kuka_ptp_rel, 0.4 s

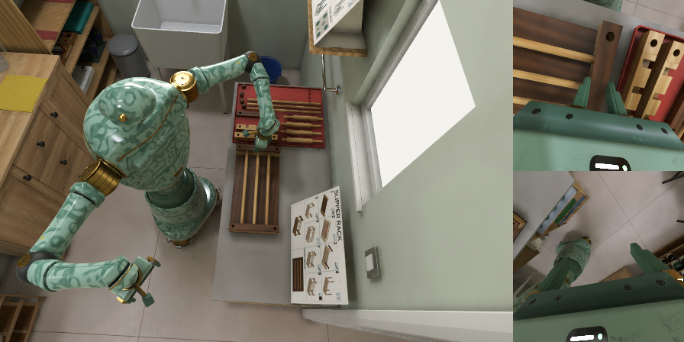R joints 139 76 -108 106 158 -139 84, 404 -424 309, 0 0 -100, 0 -100 0, 110. L joints 98 66 -107 113 124 -93 -79, 386 306 64, -21 -11 -97, -47 88 0, 29. Torso joints 303. Base. Camera 718 -326 1297, -19 38 -90, 86 51 3

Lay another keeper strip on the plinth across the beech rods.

R: PTP_REL {A1 -0.05, A2 -0.03, A3 0.01, A4 -0.06, A5 -0.04, A6 0.04, A7 -0.06}
L: PTP_REL {A1 -1.06, A2 -0.92, A3 0.05, A4 -0.78, A5 -0.94, A6 1.04, A7 -0.27}
L: GRIP(0.0)
